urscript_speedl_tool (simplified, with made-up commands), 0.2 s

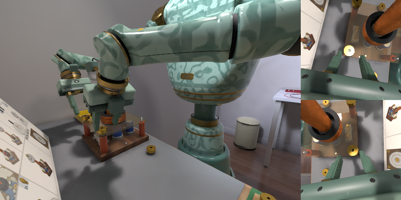R -255 150 497, 37 88 -29, -61 0 -79, 44. L -127 149 359, -30 88 35, 77 1 64, 44. Base. Camera 1046, 0 23 97, 100 2 0

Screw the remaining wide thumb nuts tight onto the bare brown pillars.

right: speedl(in_tool([-0.089, -0.143, -0.032, -0.06, -0.01, 0.11]), a=5)
right: rq_move(152)
left: speedl(in_tool([-0.107, 0.155, -0.027, 0.43, -0.01, -0.80]), a=5)
left: rq_move(152)
set_base([0.000, 0.000, 0.00])
